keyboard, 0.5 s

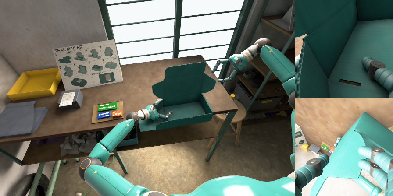R 345 553 674, -76 64 -8, 47 48 -74, 44, tips 0 -31 145, 12 30 147, -12 30 147. L 67 720 599, 82 28 50, 44 25 -86, 54, tips 0 37 145, 12 -35 147, -12 -34 146. Base. Camera 1562, -5 72 69, 100 7 0

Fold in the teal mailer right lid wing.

R> a1 f28 w10 k21 e20 j8 L> z4
